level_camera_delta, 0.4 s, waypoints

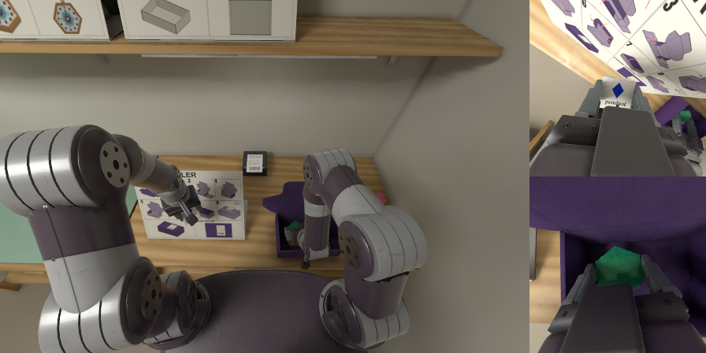R 132 772 332, -7 81 58, 99 -1 13, 82. L -248 613 325, -3 99 13, 89 -3 45, 53. Base. Head 0 52. Camera 826, 0 79 61, 100 0 0

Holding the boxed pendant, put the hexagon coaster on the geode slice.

R501522499500500500490 L500500500500500500491 B500500500
